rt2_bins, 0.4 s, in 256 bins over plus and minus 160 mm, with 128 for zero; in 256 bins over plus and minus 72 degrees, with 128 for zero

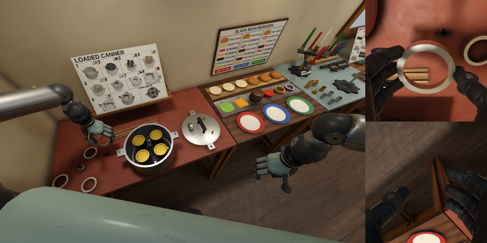R 354 -295 1009, 1 0 -100, 6 100 0, 45, tips 0 -30 145, 23 32 147, 0 32 147, -23 33 147. L 425 477 948, 1 -2 -100, -42 91 -3, 66, tips 0 42 145, 23 -35 146, 0 -42 147, -23 -34 146. Base. Camera 127 13 1592, 59 10 -80, 16 -99 0

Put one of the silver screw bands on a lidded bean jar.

0 128 128 128 128 128 128 163 128 128 128 128 128 128 128 128 128 128 128 128 120 63 159 128 128 128 151 128 128 128 128 128 128 128 128 128 128 128 128 128 128 128
